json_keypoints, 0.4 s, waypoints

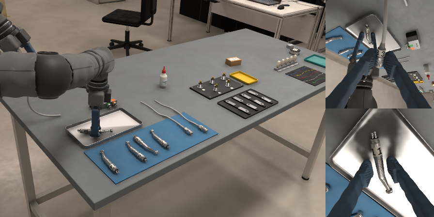R 610 -224 15, -6 3 -100, 65 76 -1, 25. L 517 -88 193, 44 -36 -82, 69 72 6, 15. Camera 44 -1035 678, 64 58 -50, 70 -71 7
{"right": {"points": [616.7, -228.3, 135.2, 595.4, -241.3, 15.7, 624.7, -207.0, 15.2]}, "left": {"points": [463.9, -45.5, 291.9, 528.7, -75.7, 194.0, 504.7, -100.7, 191.9]}}

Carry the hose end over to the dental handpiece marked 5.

{"right": {"points": [618.4, -239.8, 164.9, 597.0, -252.4, 45.4, 627.7, -219.2, 44.9]}, "left": {"points": [463.9, -45.6, 292.0, 523.7, -81.0, 193.6, 509.8, -95.4, 192.4]}}
